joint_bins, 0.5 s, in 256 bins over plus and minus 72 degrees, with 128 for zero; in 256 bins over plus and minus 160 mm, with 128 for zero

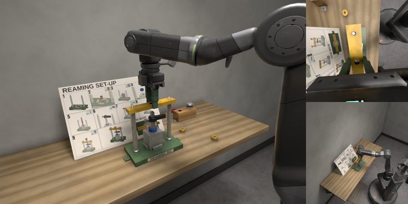R joints -71 24 58 0 98 116, 281 444 208, 0 0 -100, -71 -70 0, 36. Torso joints 257. Base. Camera -289 275 435, 90 26 -35, 26 -96 -4

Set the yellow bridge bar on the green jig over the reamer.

128 128 128 128 128 128 116 128 128 128 128
